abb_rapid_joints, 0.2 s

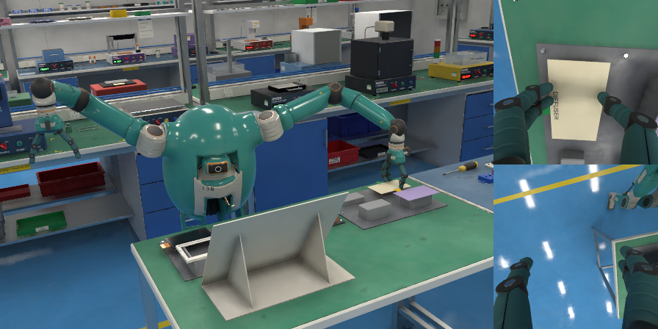R joints 89 146 -56 98 -57 106 77, 222 -575 323, 1 0 -100, 0 100 0, 126, tips 0 -75 146, 12 74 147, -12 74 147. L joints 100 126 -113 80 -63 65 -25, 245 721 39, -2 1 -100, 99 17 -2, 66, tips 0 42 146, 12 -42 147, -12 -42 147. Torso joints 404. Base. Camera 1967 -358 824, -91 24 -33, 27 96 -5
T_ROB_R: MoveAbsJ [89.0,146.1,-55.9,98.4,-56.8,105.6,76.6], vmax, fine, tool0;
T_ROB_R: g_MoveTo 126.1;
T_ROB_R: Set_thumb [0.0,-74.9,145.6];
T_ROB_R: Set_index [11.5,73.7,146.7];
T_ROB_R: Set_middle [-11.5,73.7,146.7];
T_ROB_L: MoveAbsJ [99.8,125.9,-113.5,79.8,-62.9,64.5,-24.7], vmax, fine, tool0;
T_ROB_L: g_MoveTo 66.2;
T_ROB_L: Set_thumb [0.0,41.7,145.5];
T_ROB_L: Set_index [11.5,-41.5,146.9];
T_ROB_L: Set_middle [-11.5,-41.6,146.8];
Set_torso [403.9];
Set_base [0.0,0.0,0.0];

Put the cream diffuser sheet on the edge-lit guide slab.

T_ROB_R: MoveAbsJ [89.1,146.2,-56.0,98.3,-56.9,105.6,76.5], vmax, fine, tool0;
T_ROB_R: Set_index [11.5,73.6,146.8];
T_ROB_R: Set_middle [-11.5,73.6,146.8];
T_ROB_L: MoveAbsJ [99.1,128.0,-109.0,82.4,-64.9,67.4,-22.4], vmax, fine, tool0;
T_ROB_L: g_MoveTo 51.2;
T_ROB_L: Set_thumb [0.0,35.6,145.2];
T_ROB_L: Set_index [11.5,-36.4,146.8];
T_ROB_L: Set_middle [-11.5,-36.4,146.7];
Set_base [-0.1,0.1,0.0];
